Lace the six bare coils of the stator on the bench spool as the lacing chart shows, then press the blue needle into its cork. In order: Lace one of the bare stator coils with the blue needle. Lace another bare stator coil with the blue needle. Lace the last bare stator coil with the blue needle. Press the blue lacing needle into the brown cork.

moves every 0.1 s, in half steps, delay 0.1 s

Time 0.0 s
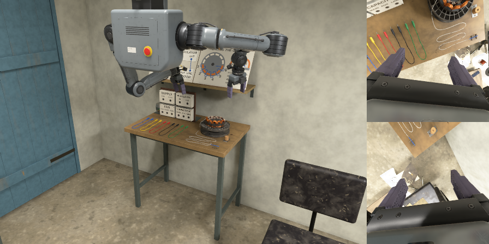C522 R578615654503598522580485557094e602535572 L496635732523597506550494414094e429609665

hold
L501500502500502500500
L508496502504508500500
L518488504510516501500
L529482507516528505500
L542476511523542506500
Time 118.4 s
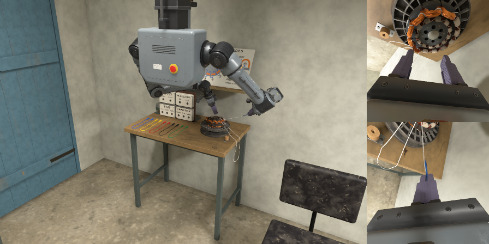C522 R617668713472572564502434575002e606610602 L558671735540590519493482598060e455621701

R569466460486508471500 L473490493490466499500
R571466459485510469500 L473492493487468498500
R570468458483510470500 L473492493487468498500
R568466459483508470500e528464484 L473490493488466500500
R573464458483506470500e529462486 L473490493488466500500
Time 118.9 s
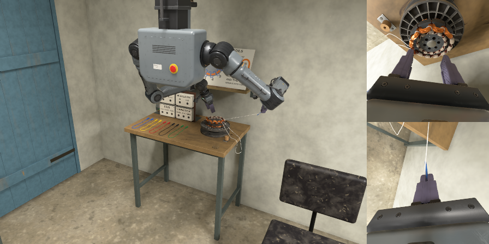C522 R637659701500585553492447584002e613602594 L550668733535591521461493592060e453627691

R576462456483504470500e524464486 L474492492490470499500e509512460
R578460455486496471500 L484496496493482500500e504506479
R582458453487488473500
R587458450486484471500 L500500500
R585456451486484471500
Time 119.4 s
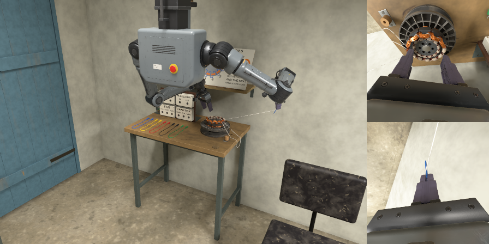C522 R658648688524588541479464591002e620591589 L545666731531593521443501582060e455630682

R583456452487484473500
R586456453489484472500
R588456452488484470500
R586456453486486471500
R584456454486486471500
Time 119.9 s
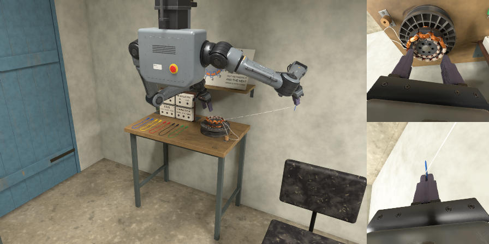C522 R682636675542584535457484589003e625580582 L545666731531593521443500582060e455630682

R584456454489486472500
R586456453493496479500
R587456450497508486500
R585456451500514488500
R585456451500518488500
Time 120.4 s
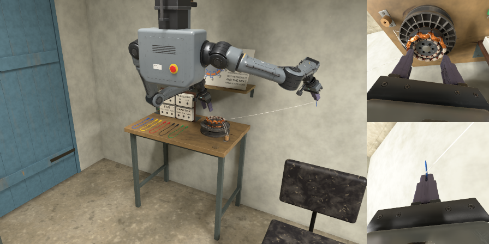C522 R706623661557576530450503587003e626572577 L545666731531593521443500582060e455630682

R585456451499518491500
R585456451499518491500
R585456451501518490500
R585456451501518490500
R585456451499518489500
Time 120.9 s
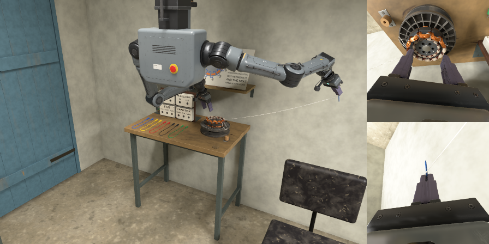C522 R730611647568571520466506594003e628570582 L545666731531593521443500582060e455630682

R585456451499518489500
R585454451501518490500
R582458453501518490500
R559468466499512491500
R534480483499508494500
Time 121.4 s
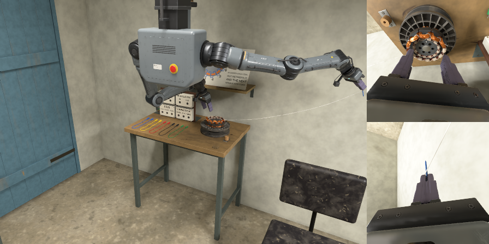C522 R754599633576565508482508598003e631563596 L545666731531593521443500582060e455630682

R517492493
hold
R503496498
hold
R497500499 L500500500
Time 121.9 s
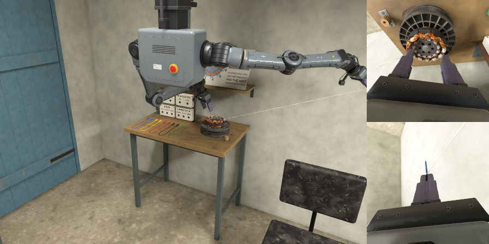C522 R758597631577563505486509599003e631559602 L545666731531593521443500582060e455630682

R475512509498494501500e500514456 L487500505503498501500
R449526520499488503500e497528430 L473500509504498500500
R428540527499484505500e492532417 L465500511506498499500
R414546535497480506500 L459500517506498499500
R408548541497480506500 L457500518506498499500
